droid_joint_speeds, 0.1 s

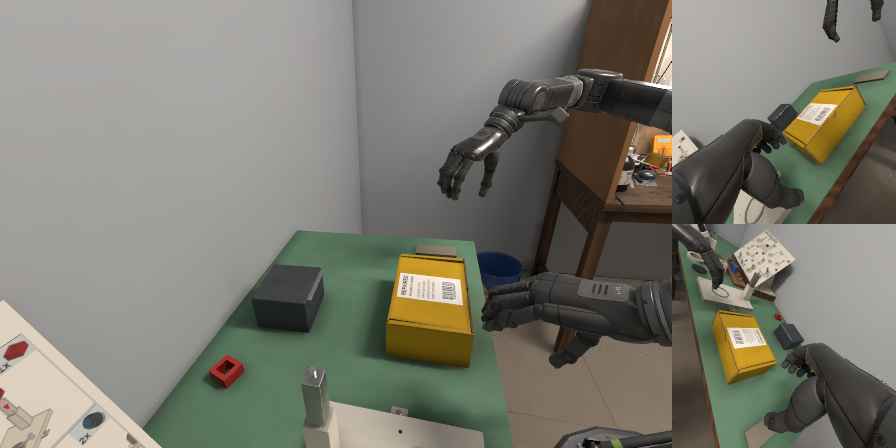R joints 116 70 -103 117 88 -46 15, 485 -225 195, 14 10 -98, 80 58 18, 70, tips 15 4 124, 21 89 125, 4 89 126, -13 90 121, -28 91 109. L joints 76 61 -78 134 33 -53 58, 459 120 129, 33 -19 -93, -81 45 -38, 70, tips 15 -4 125, 21 -89 125, 4 -90 125, -13 -89 122, -28 -91 109. Torso joints 236. Base. Camera 618 483 471, 20 -87 -44, -98 -19 -7

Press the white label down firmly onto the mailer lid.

done
